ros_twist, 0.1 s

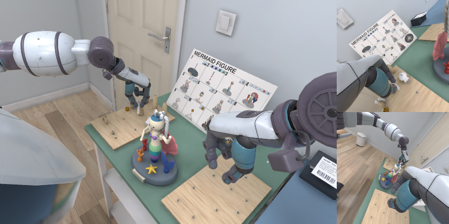R 517 -59 272, 0 -2 -100, 19 98 -2, 8, tips 21 38 153, 23 78 155, 9 54 92. L 651 413 109, 2 0 -100, -93 37 -2, 0, tips 20 -46 153, 24 -71 155, 9 -54 82. Camera 239 -167 609, 57 56 -60, 74 -67 8

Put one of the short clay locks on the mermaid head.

right_twist: {linear: {x: 0.000, y: 0.000, z: 0.000}, angular: {x: 0.00, y: 0.00, z: 0.00}}
right_gripper: {position: 0.008}
right_thumb: {thumb_x: 0.000, thumb_y: 0.000, thumb_z: 0.000}
right_index: {index_x: 0.000, index_y: 0.000, index_z: 0.000}
right_middle: {middle_x: 0.000, middle_y: 0.000, middle_z: 0.000}
left_twist: {linear: {x: -0.098, y: -0.071, z: 0.099}, angular: {x: 0.01, y: 0.01, z: -1.13}}
left_gripper: {position: 0.001}
left_thumb: {thumb_x: 0.000, thumb_y: 0.000, thumb_z: 0.000}
left_index: {index_x: 0.000, index_y: 0.000, index_z: 0.000}
left_middle: {middle_x: 0.000, middle_y: 0.000, middle_z: 0.000}
